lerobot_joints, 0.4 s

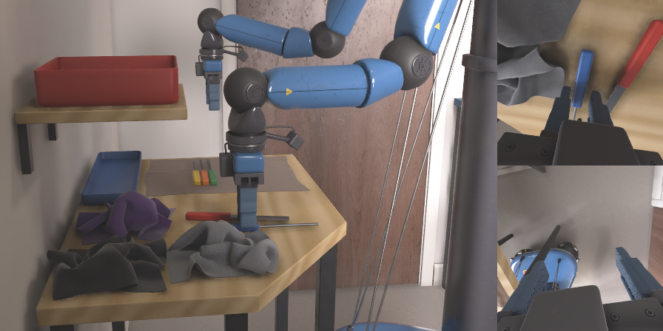R joints 22 17 87 0 -104 -22, 508 -386 106, 0 0 -100, 0 -100 0, 94. L joints 16 14 77 0 -92 -17, 505 334 26, 0 0 -100, -3 -100 0, 27. Torso joints 778. Base. Camera 638 1354 402, -13 -96 -27, -99 13 0
{"right_j1.pos": 21.8, "right_j2.pos": 17.3, "right_j3.pos": 87.0, "right_j4.pos": 0.0, "right_j5.pos": -104.4, "right_j6.pos": -21.8, "right_grip.pos": 100, "left_j1.pos": 15.7, "left_j2.pos": 14.0, "left_j3.pos": 77.4, "left_j4.pos": 0.2, "left_j5.pos": -91.5, "left_j6.pos": -17.1, "left_grip.pos": 29, "t1.pos": 777.6, "forward.pos": 0.0, "left.pos": 0.0, "turn_left.pos": 0.0}

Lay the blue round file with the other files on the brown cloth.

{"right_j1.pos": 21.8, "right_j2.pos": 17.4, "right_j3.pos": 87.0, "right_j4.pos": 0.0, "right_j5.pos": -104.4, "right_j6.pos": -21.8, "right_grip.pos": 100, "left_j1.pos": 15.6, "left_j2.pos": 14.0, "left_j3.pos": 75.4, "left_j4.pos": 0.1, "left_j5.pos": -89.4, "left_j6.pos": -17.2, "left_grip.pos": 29, "t1.pos": 777.6, "forward.pos": 0.0, "left.pos": 0.0, "turn_left.pos": 0.0}
